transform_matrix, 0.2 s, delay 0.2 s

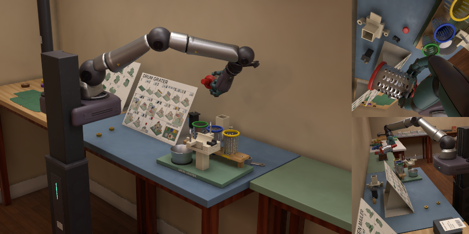R 461 -350 1212, 15 97 -18, -22 -15 -96, 54, tips 15 10 125, 24 78 125, 7 80 125, -10 42 56, -22 42 51. Base. Camera -1103 -1708 1759, 66 68 -32, 71 -70 0
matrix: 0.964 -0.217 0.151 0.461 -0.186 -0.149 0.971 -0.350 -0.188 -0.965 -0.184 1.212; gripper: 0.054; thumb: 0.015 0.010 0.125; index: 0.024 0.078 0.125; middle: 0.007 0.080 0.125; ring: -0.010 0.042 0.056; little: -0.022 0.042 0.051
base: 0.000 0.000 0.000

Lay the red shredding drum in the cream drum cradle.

matrix: 0.998 0.066 -0.018 0.421 0.038 -0.311 0.950 -0.379 0.057 -0.948 -0.313 1.213; gripper: 0.039; thumb: 0.017 0.034 0.121; index: 0.023 0.066 0.123; middle: 0.006 0.068 0.122; ring: -0.010 0.043 0.056; little: -0.021 0.041 0.052
